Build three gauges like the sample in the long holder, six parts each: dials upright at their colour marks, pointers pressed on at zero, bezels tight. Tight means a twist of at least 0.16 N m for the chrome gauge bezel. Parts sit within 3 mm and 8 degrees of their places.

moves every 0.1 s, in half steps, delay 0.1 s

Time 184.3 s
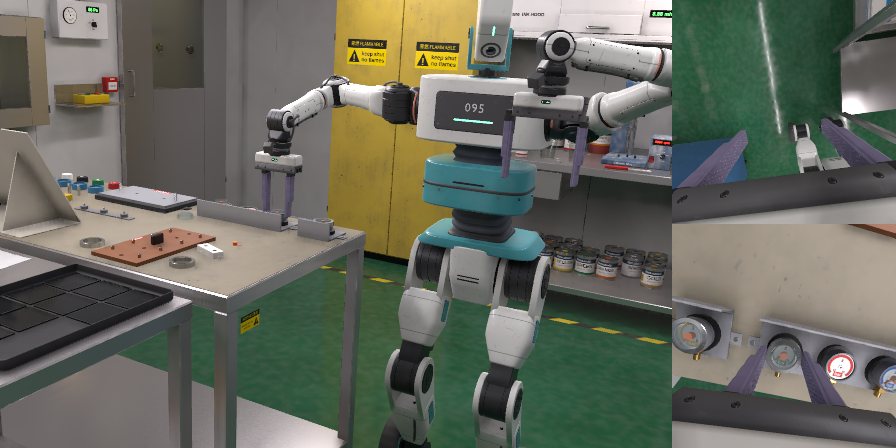C515 R463621725500600500413500550059e503536787 L608564594500600500412500547128e681508600

R500502500498600500500e504506503
R500502500500600498500
R500502500500600498500e500504502
R500502500498602500500
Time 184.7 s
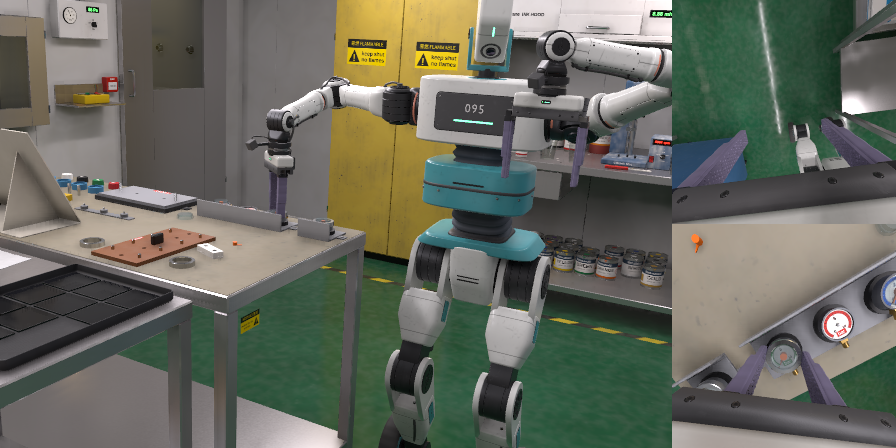C515 R463621725500600500472500596059e503537787 L608564594500600500412500547128e681508600

R500502500498602500500e502508502
R502502498500600500500
R502502498500600500500e498506500
R500502500498596498500
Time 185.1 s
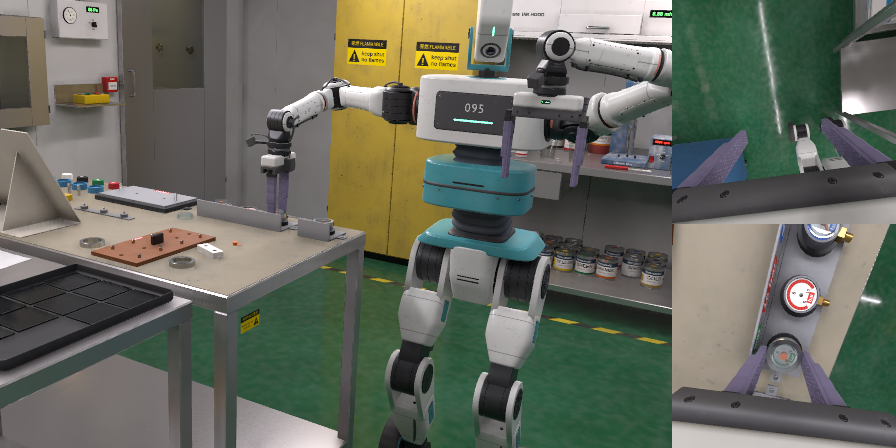C515 R463621725499600500546500589059e503538787 L607564594500600500412500547128e681508600

R500502500498578498500e504510501
R500500502500552500500
R500500502500526500500
R500500502500512500500
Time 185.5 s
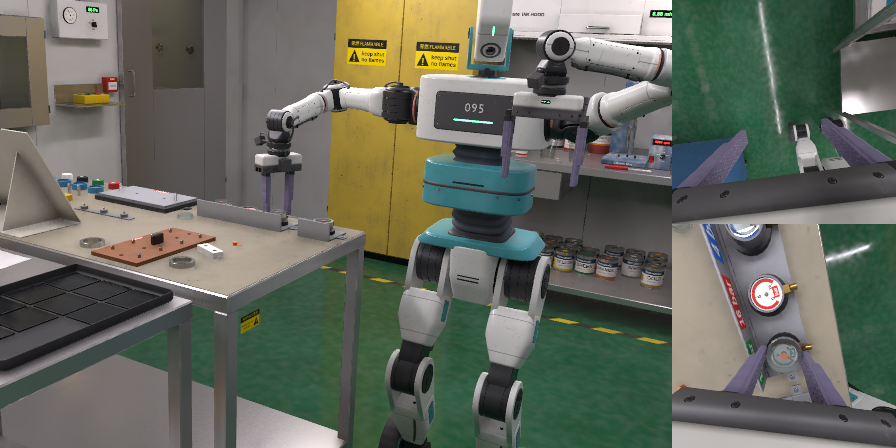C515 R463621724500600500580500560060e503539787 L607564594500600500412500547128e682508600

hold
hold
R502500500500490500500
R502500502500478500510
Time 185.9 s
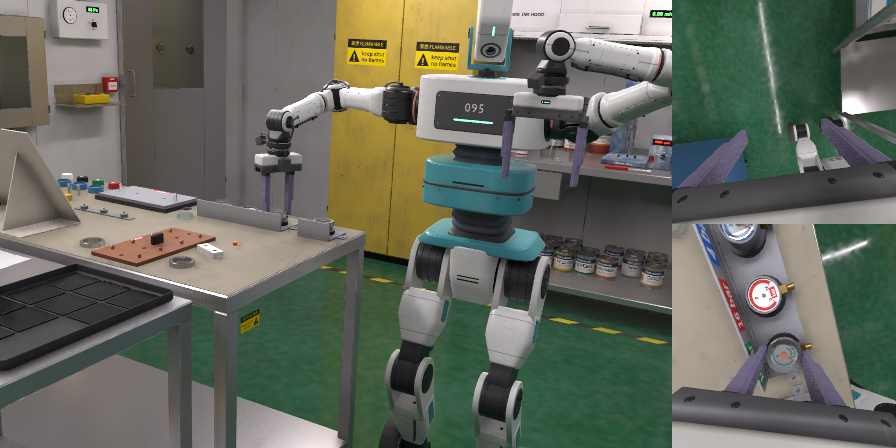C515 R463621725500600499582500557059e503539787 L607564594500600500412500547128e682508600

R500500500500482500508
hold
hold
hold
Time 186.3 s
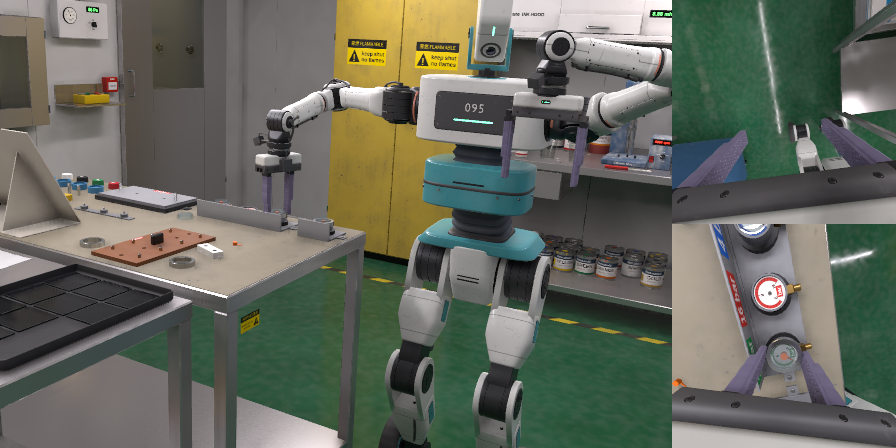C515 R463621725500600500576500565059e503538787 L607564594500600500412500547128e682508600

hold
R500496500
R500480500500498500500
R497460495500494500500
R487448469500484500500
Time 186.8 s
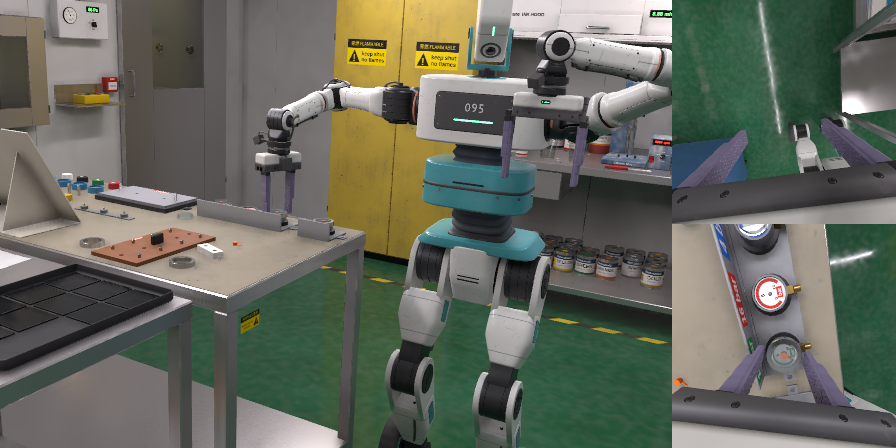C515 R463619725500600500576500566067e503538787 L607564594500600500412500547128e682508600

R474448440500474500461e446504462
R465466416500468500500e427508442
R460486407500466500500e420502428
R459496403502468500500e423498419
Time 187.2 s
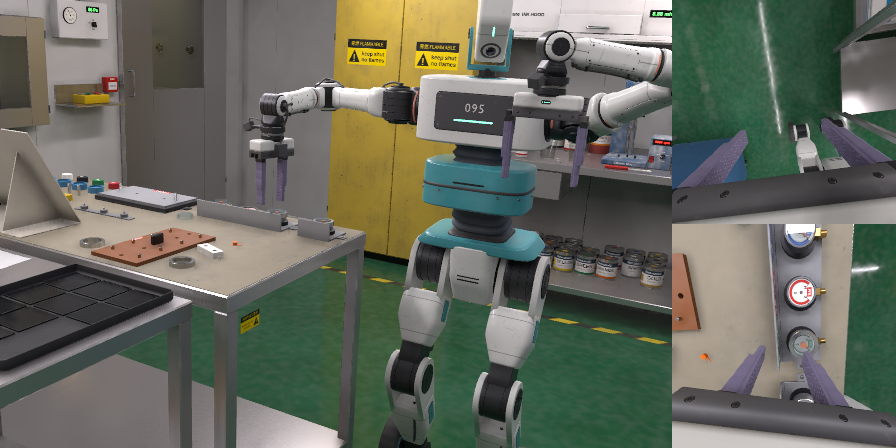C515 R458609713500600499563500578052e494539780 L608564594500600500412500547128e682508600

R459500403500468502500
R459500403500466502500
R459502405500468502500
R461510405500468502500
